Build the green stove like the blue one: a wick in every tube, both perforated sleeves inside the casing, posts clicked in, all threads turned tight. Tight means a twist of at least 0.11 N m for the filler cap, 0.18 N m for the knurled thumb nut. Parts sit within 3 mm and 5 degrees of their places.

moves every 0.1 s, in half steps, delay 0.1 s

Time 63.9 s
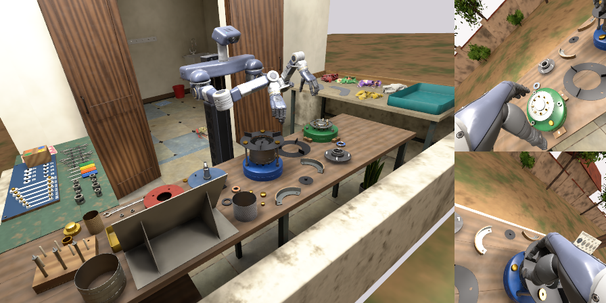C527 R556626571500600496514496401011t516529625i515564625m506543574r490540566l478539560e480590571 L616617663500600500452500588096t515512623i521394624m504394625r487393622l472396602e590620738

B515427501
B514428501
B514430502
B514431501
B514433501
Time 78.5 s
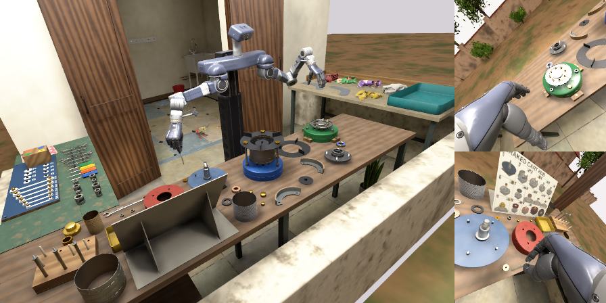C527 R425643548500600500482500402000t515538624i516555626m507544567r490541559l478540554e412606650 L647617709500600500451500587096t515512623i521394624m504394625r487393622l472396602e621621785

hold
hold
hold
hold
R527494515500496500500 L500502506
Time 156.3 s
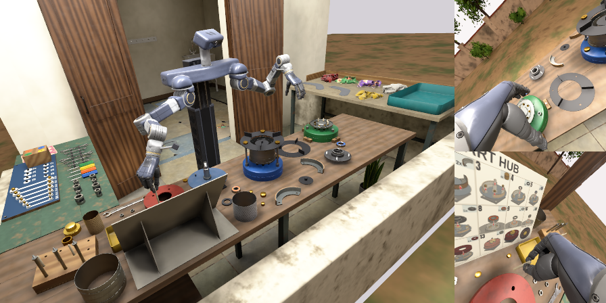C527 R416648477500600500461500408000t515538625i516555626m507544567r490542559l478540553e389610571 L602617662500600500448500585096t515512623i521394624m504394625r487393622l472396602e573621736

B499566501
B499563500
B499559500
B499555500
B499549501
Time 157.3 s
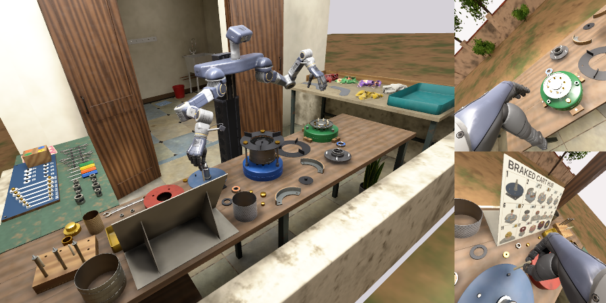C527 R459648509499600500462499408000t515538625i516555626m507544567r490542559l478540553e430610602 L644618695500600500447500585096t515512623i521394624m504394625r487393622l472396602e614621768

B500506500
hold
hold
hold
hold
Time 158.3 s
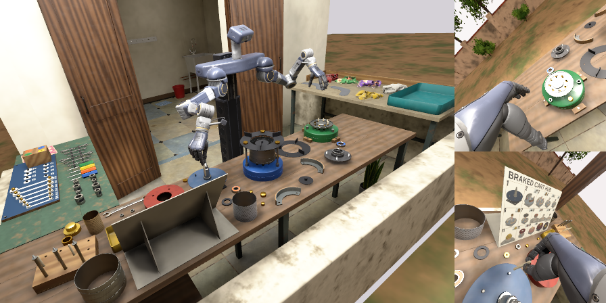C527 R459636510500600500461500408000t515538625i516555626m507544567r490542559l478540553e432604602 L645617695500600500447500585096t515512623i521394624m504394625r487393622l472396602e615621769

R501388504e507436489
R508392508500496500500e511440489 Le500500500
R532414527500488500500e505456495
R557438550500482500500
R572468565500476500500
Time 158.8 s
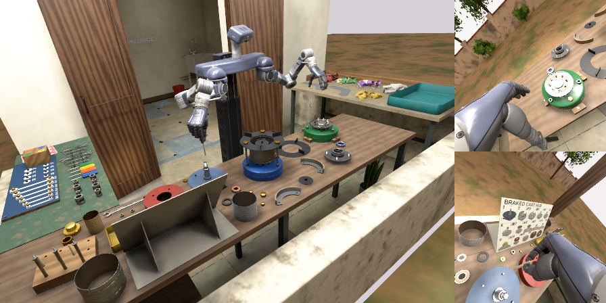C527 R466612515500600499469499405000t515538625i516555626m507544567r490542559l478540553e432591600 L645617695500600500447500585096t515512623i521394624m504394625r487393622l472396602e615621769

R578490571501472498500e490510508
R584500574501472498500e492512506 Le502500499
R584500572500472500500e498508501
R584500572500472500500e505506495
R586500575501472498500e508510492
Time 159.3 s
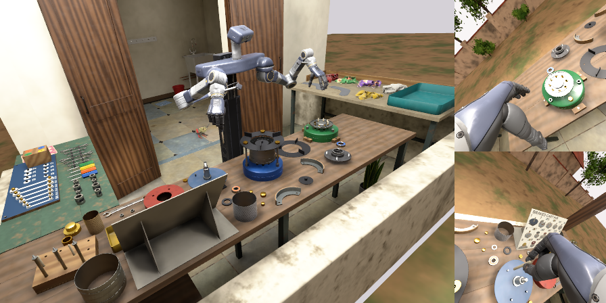C527 R489610534500600499495499400000t515538625i516555626m507544567r490542559l478540553e431593601 L645617695500600500447500585096t515512623i521394624m504394625r487393622l472396602e615621769

R584500574501472498500e513506489
R584500572501470498500e518502486
R584500572501472498500
R584500572501472498500
R584500572501472498500e535498476
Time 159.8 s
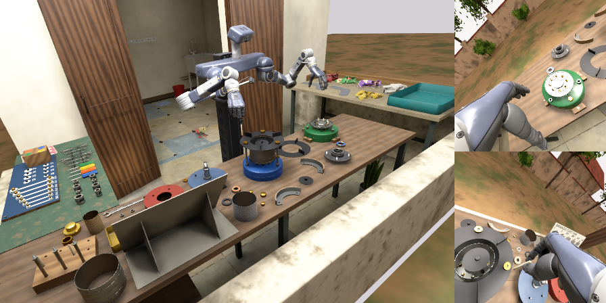C527 R512610554501600498521498402000t515538625i516555626m507544567r490542559l478540553e437595597 L645617695500600500447500585096t515512623i521394624m504394625r487393622l472396602e615621769

R582498572501472498500e539494477
R582498572500472500500e544494474
R584498572500470500500e550492474
R584498572501472498500e561490475
R582498572499472498500e562490477
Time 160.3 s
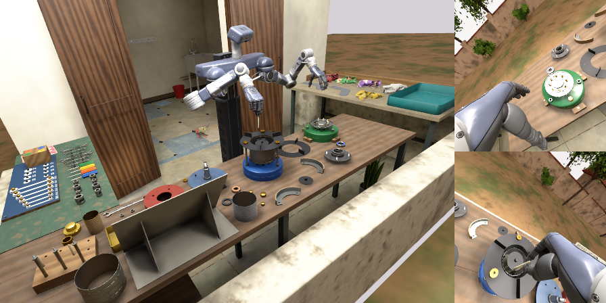C527 R535610573502600498546498411000t515538625i516555626m507544567r490542559l478540553e450592591 L645618695500600500447500585096t515512623i521394624m504394625r487393622l472396602e615621769

R582500572499472498500e563490480
R582500574501472498500e573488482
R582498572500472500500e579490484
R582498572500472500500e582488489
R582500572501472498500e580490494
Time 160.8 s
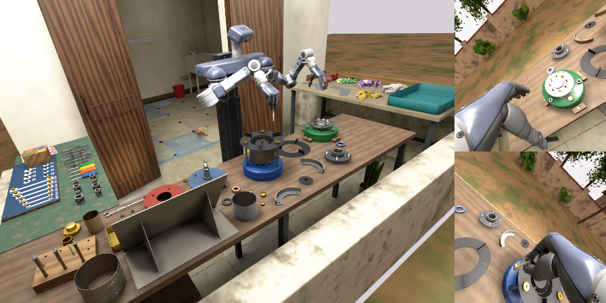C527 R558610593503600498568497427000t515538625i516555626m507544567r490542559l478540553e470589586 L645617695500600500447500585096t515512623i521394624m504394625r487393622l472396602e615621769

R582500572499472498500e581490499
R582502572499470498500e582496503
R580504571501470498500e581502507
R578512571501472498500e581502513
R581518569499472498500e578506517
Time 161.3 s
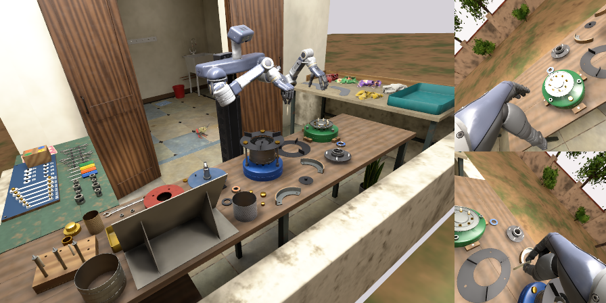C527 R582612612504600499585496448000t515538625i516555626m507544567r490542559l478540553e493587588 L645617695500600500447500585096t515512623i521394624m504394625r487393622l472396602e615621769

R579526569499472498500e575514520
R577532568501472498500e570516523
R576536566501472498500
R576538566499472498500
R576538566499472498500
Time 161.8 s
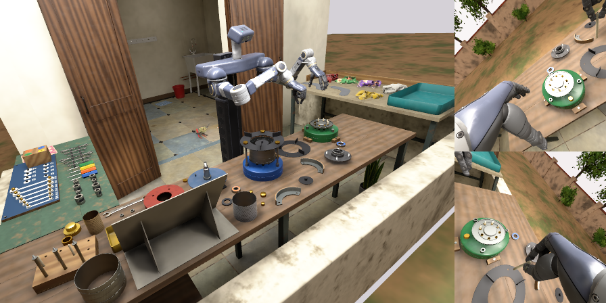C527 R604621631505600499596495472000t515538625i516555626m507544567r490542559l478540553e513591595 L645618695500600500447500585096t515512623i521394624m504394625r487393622l472396602e615621769

R576540566501472498500e562520539
R576540564501472498500e561518543
R574538565499472496500e558522547
R574538565499472496500e562526556
R572536563501474498500e555522558
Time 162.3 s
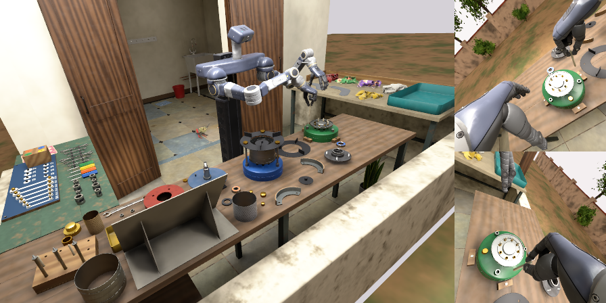C527 R625632649506600500600494499000t515538625i516555626m507544567r490542559l478540553e530597608 L645617695500600500447500585096t515512623i521394624m504394625r487393622l472396602e615621769

R561530551501478498500e546516554
R544524537499482498500
R522512520
R507502506501498498500t500506498i501494498
Rt500505498
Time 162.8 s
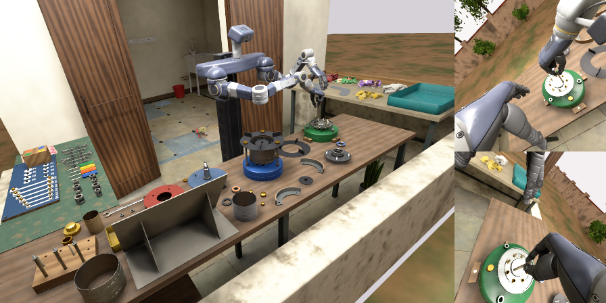C527 R636638658506600501599494512000t514538625i516555626m507544567r490542559l478540553e538600617 L645618695500600500447500585096t515512623i521394624m504394625r487393622l472396602e615621769

Rm500500501r500500501l501500501
Rt502506498
Ri501495499
hold
R496498501
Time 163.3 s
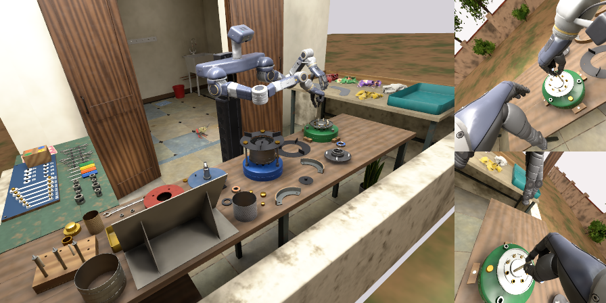C527 R636638658506600501599494512000t514538624i516555626m507544567r490542560l479540554e538600617 L645618695500600500447500585096t515512623i521394624m504394625r487393622l472396602e615621769

R495508503
R495524505
R495534505
R495532505
R495528503
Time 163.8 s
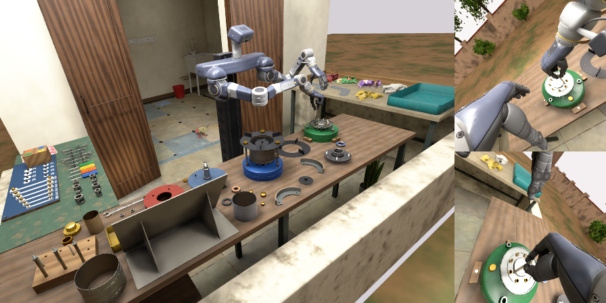C527 R635644659506600501599494512000t514538624i517555626m507544567r490542560l479540554e538603617 L645618695500600500447500585096t515512623i521394624m504394625r487393622l472396602e615621769

R498524501
R498516499
R496508501
R496508499t502505499m500500501
hold
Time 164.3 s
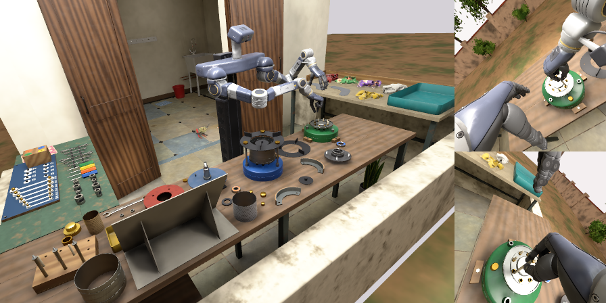C527 R636647659507600501599493512000t514539624i517555626m506544568r490542560l479540554e537605617 L645617696500600500447500585096t515512623i521394624m504394625r487393622l472396602e615621769

hold
Ri501493497
Rt502505499m500500499
R496494501
R496474501i501493498r499500499e502478499
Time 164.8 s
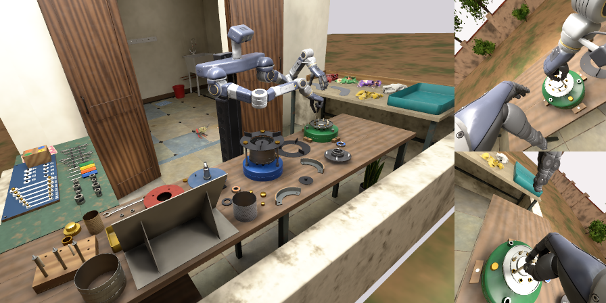C527 R636647659506600501599494511000t515538624i517554626m507544568r490542560l479540554e537605618 L645618695500600500447500585096t515512623i521394624m504394625r487393622l472396602e615621769

R496456501i501494498m500500499e504470499
R496450499t501505499
R496460501i500495498m500500501r500500501
R498478501
R498492501
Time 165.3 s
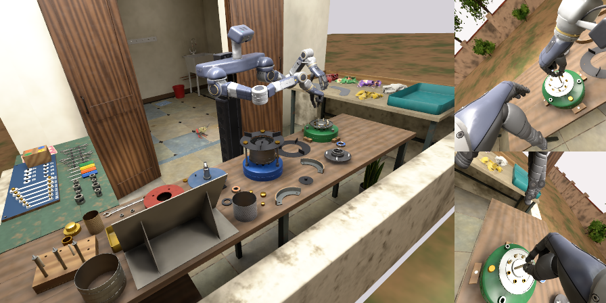C527 R635638659506600501599494512000t515538625i516554626m507544568r490541560l479540554e538600617 L645617695500600500447500585096t515512623i521394624m504394625r487393622l472396602e615621769

hold
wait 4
R494498498
hold
hold
R496500499
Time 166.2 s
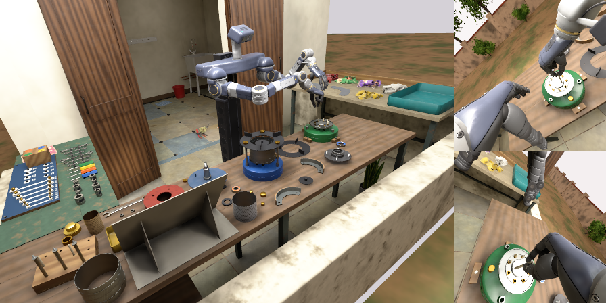C527 R635637659506600501599494512000t515538625i516554626m507544568r490541560l479540554e538599617 L645618695500600500447500585096t515512623i521394624m504394625r487393622l472396602e615621769

hold
hold
R498514501500498506500
R498532499503498511500
R498536501503500511500
R498530499
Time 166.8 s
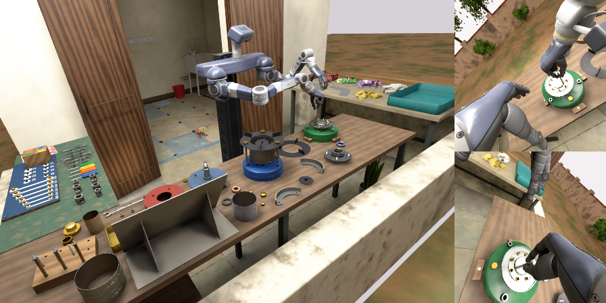C527 R635643659500600502599500512000t515538625i516554626m507544568r490541560l479540554e539602619 L645618695500600500447500585096t515512623i521394624m504394625r487393622l472396602e615621769

R498524499499500502500
R496522501
R496514501
hold
R498500499
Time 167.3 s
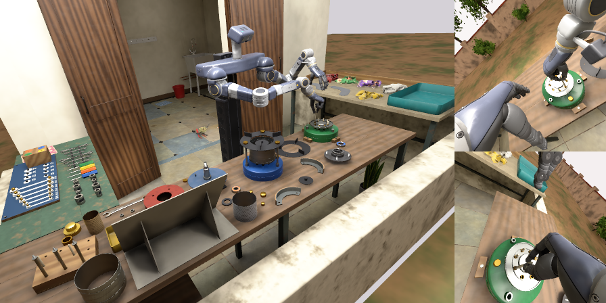C527 R635648659499600502599501512000t515538625i516554626m507544568r490541560l479540554e539604620 L645618695500600500447500585096t515512623i521394624m504394625r487393622l472396602e615621769

hold
hold
R496498501
R496500501
R498516499
R498532499
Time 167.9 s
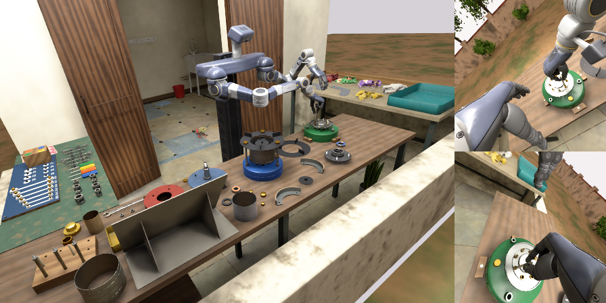C527 R635649658499600502599501512000t515538625i516554626m507544568r490541560l479540554e539605620 L645618695500600500447500585096t515512623i521394624m504394625r487393622l472396602e615621769

R498544499e501516504
R498548499
R498548499
R496544499
R497528497
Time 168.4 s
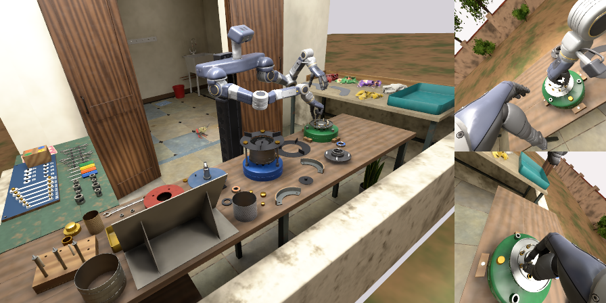C527 R635661659499600502599501512000t516538625i516554626m507544568r490541560l479540554e538611621 L645617696500600500447500585096t515512623i521394624m504394625r487393622l472396602e615621769

R499510498
R499502498
Rt498506498i501495499
Rt498507498
Rt498508497i501494498m500500499r500500499
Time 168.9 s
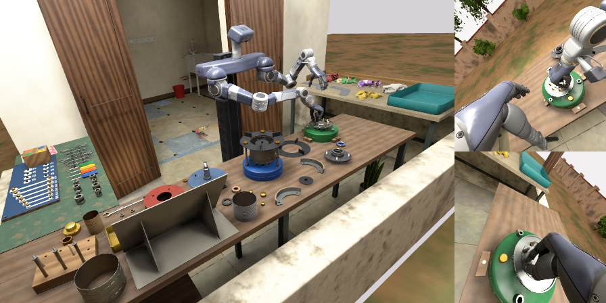C527 R635664659499600502599501512000t517538625i516554626m507544568r490541560l479540554e538612621 L645618696500600500447500585096t515512623i521394624m504394625r487393622l472396602e615621769

Rt499506498i501495498
Rt499502499i500498499
Rt501499500i500501500m500500501r500500501
Rt500498500i499502500
Rt500497500i500503500
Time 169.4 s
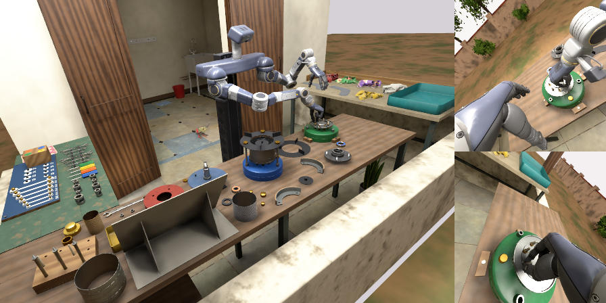C527 R635664658499600502599501512000t517536625i516555626m507544568r490541560l479540554e538612621 L645618695500600500447500585096t515512623i521394624m504394625r487393622l472396602e615621769

Rt500496500i500504500
Rt499492500i499509500m500500502r500500502l500500502
Rt499495500r500499503l500499504
Ri499505500m500500502r500498503
Rm500500502r500499503
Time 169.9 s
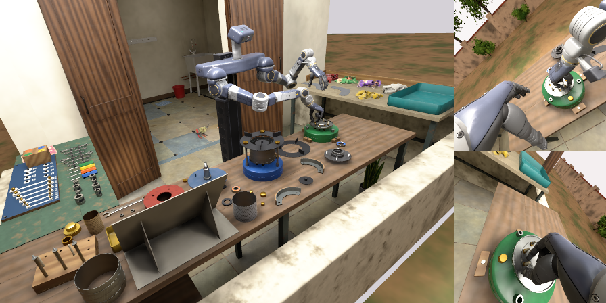C527 R635663658499600502599501512009t516529625i516562625m507544570r490541563l479540557e538611621 L645618695500600500447500585096t515512623i521394624m504394625r487393622l472396602e615621769

Rt499500499i499503500m500500502l500500501
Rm500500502l500500501
Rm500500502r500500501
Ri499503501
hold
R496498499
R498484499i499504501
R498466499
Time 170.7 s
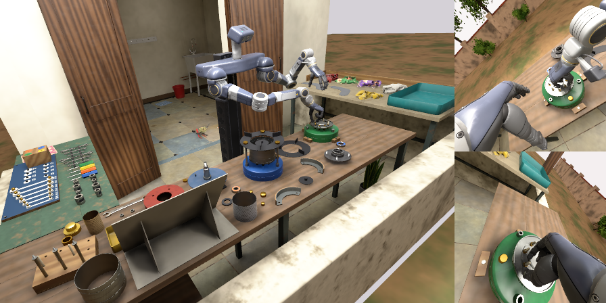C527 R635663658499600502599501512010t515529624i515564626m507544574r490540566l478539559e538611621 L645618695500600500447500585096t515512623i521394624m504394625r487393622l472396602e615621769

R498446501i500501500
R496430501i500498499e509464498
R495418503e509454498
R498410501e508454502
R498410501e511454507
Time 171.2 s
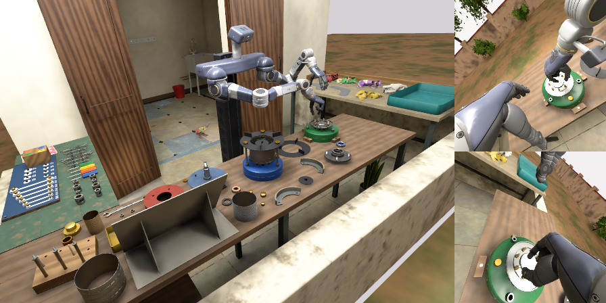C527 R635646658499600502599501512011t515529624i515565625m507544574r490540566l478539559e539601620 L645618695500600500447500585096t515512623i521394624m504394625r487393622l472396602e615621769

R498414501e508458508
R496430501e508464508
R496446501
R496468499
hold
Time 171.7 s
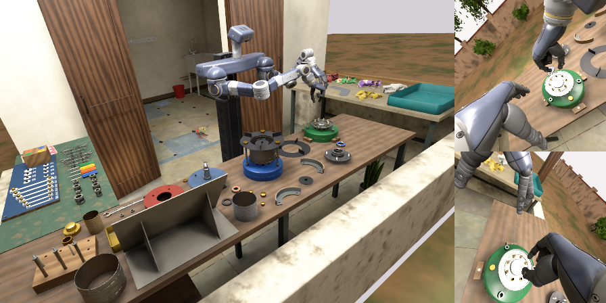C527 R635627658499600502599501512011t515529624i515564625m507544574r490540566l478539559e540593621 L645618695500600500447500585096t515512623i521394624m504394625r487393622l472396602e615621769

R498498501
hold
hold
hold
B500498500
B501493500
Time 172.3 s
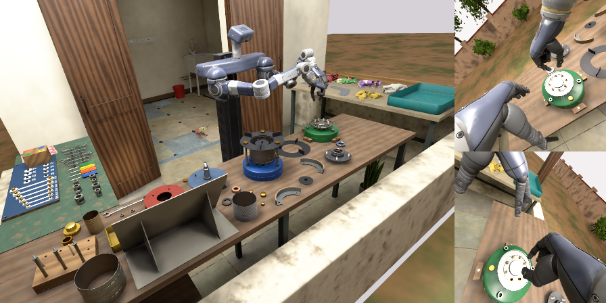C527 R635627658499600502599501512011t515529624i515564625m507544574r490540566l478539559e540593621 L645618695500600500447500585096t515512623i521394624m504394625r487393622l472396602e615621769

B502486500
R493498496 B503478500
B504469500
B505462499
B505455499
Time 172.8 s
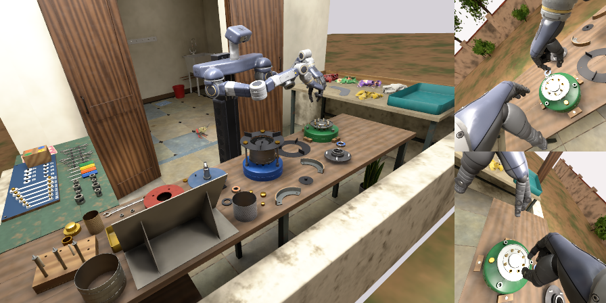C527 R627627651499600502599501512011t515529624i515564625m507544574r490540566l478539559e530593611 L637618688500600500447500585096t515512623i521394624m504394625r487393622l472396602e605621759

B506450499
B507445500
B508440500
B508436500
B509433499
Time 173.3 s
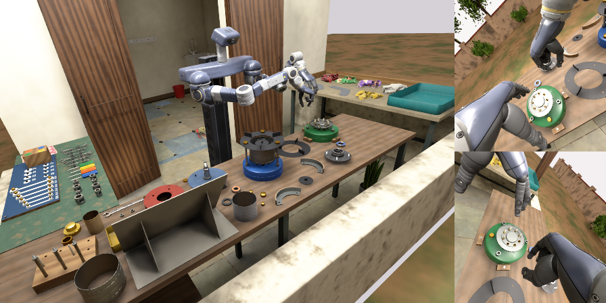C527 R606627630499600502599501512011t515529624i515564625m507544574r490540566l478539559e508593589 L616618667500600500448500585096t515512623i521394624m504394625r487393622l472396602e583621737

B509431499
B509430499
B508430499
B508430499
B509432500
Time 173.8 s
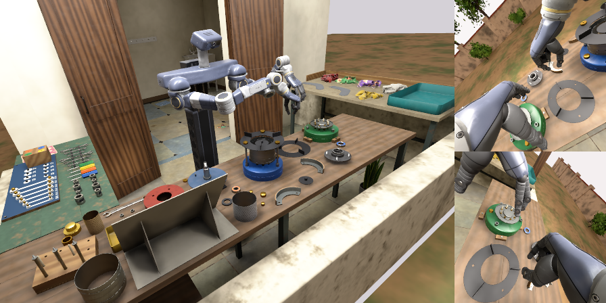C527 R578627602499600502599501511011t515529624i515564625m507544574r490540566l478539559e480593563 L588618639500600500448500585096t515512623i521394624m504394625r487393622l472396602e555621711

B509435500
B508439499
B507443499
B507448500
B506453500
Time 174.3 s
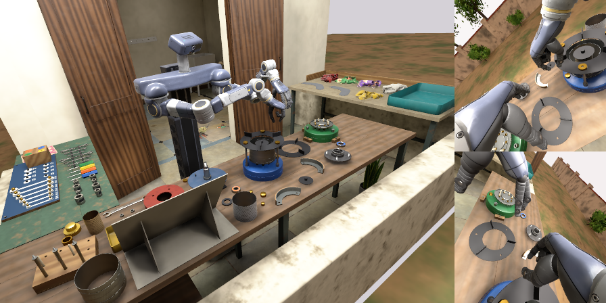C527 R553627578499600502599501511011t515529624i515564625m507544574r490540566l478539559e456593540 L563618615500600500448500585096t515512623i521394624m504394625r487393622l472396602e531621688

B505460499
B504467499
B503474500
B502482500
B501491500
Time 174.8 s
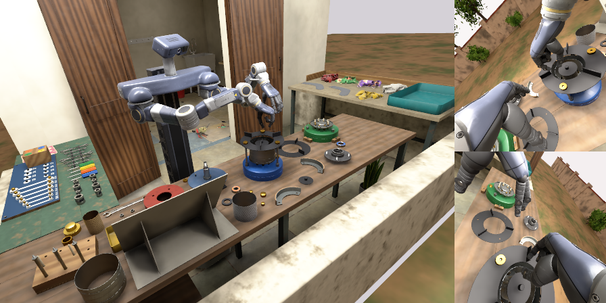C527 R539627565499600502599501511011t515529624i515564625m507544574r490540566l478539559e444593529 L549617602500600500448500585096t515512623i521394624m504394625r487393622l472396602e519621676

hold
hold
hold
hold
hold
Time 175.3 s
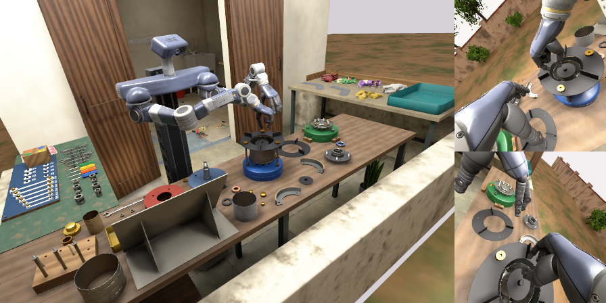C527 R539627565499600502599501511011t515529624i515564625m507544574r490540566l478539559e443593528 L549618602500600500448500585096t515512623i521394624m504394625r487393622l472396602e519621675

hold
hold
hold
R474498483500508500500
R446498463500516500500
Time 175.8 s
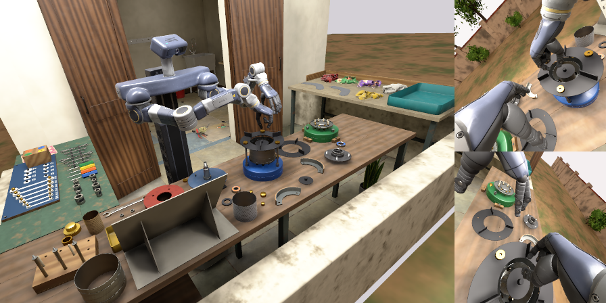C527 R538627564499600502599501511011t515529624i515564625m507544574r490540566l478539559e442593526 L549618602500600500448500585096t515512623i521394624m504394625r487393622l472396602e519621675

R424498444500524500500
R413498438500528500500e438498432
R409500436500528500500e433496434
R409500436499528502500e431500442 L498498501
R411498437499530502500e430496450
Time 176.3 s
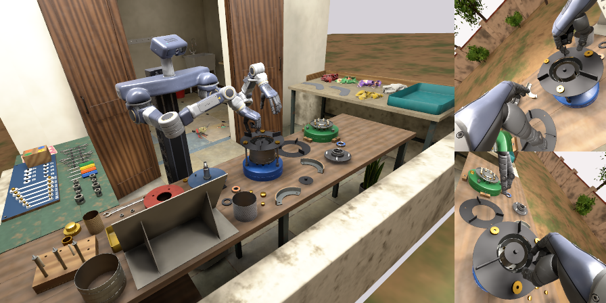C527 R517627549500600502599500487011t515529624i515564625m507544574r490540566l478539559e424594508 L548617601500600500448500585096t515512623i521394624m504394625r487393622l472396602e519621675

R409498436499530502500e426500453
R410498435499530502500e424500459
R410498435499528502500e422500465
R410498435499528502500e419504468
R409498436499530502500e418502474
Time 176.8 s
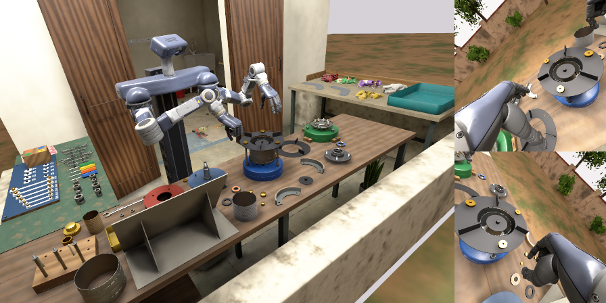C527 R493627531500600502592501461011t515529624i515564625m507544574r490540566l478539559e402594497 L548618602500600500448500585096t515512623i521394624m504394625r487393622l472396602e519621675

R409498436499530502500e416502480
R409500436499528502500e411506485
R410500435500528500500e411504493
R410498435500530500500
R411498437499530502500
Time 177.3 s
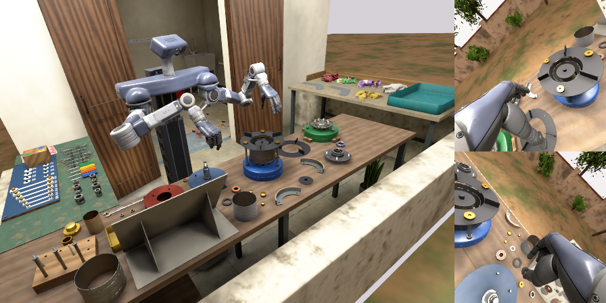C527 R469626513501600502577501437011t515529624i515564625m507544574r490540566l478539559e378595493 L548617602500600500448500585096t515512623i521394624m504394625r487393622l472396602e518621675

R411500437499528502500e417510509
R411500437499528502500e413504514
R409498436499528502500e412504520
R409498436499528502500
R409500436500530500500
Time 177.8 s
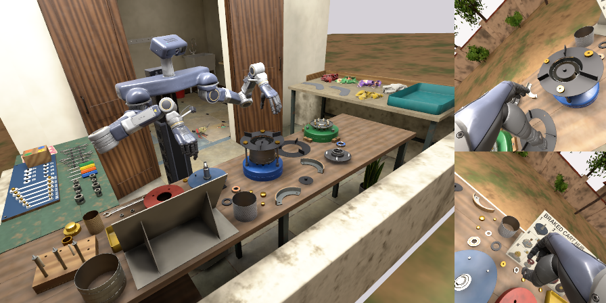C527 R445626496500600502558501418011t515529624i515564625m507544574r490540566l478539559e354598498 L548617601500600500448500585096t515512623i521394624m504394625r487393622l472396602e519621675

R411500437500530500500e429508533
R411498437498528501500
R412498435498528501500
R412500435500530500500e445508537
R411502437500530500500
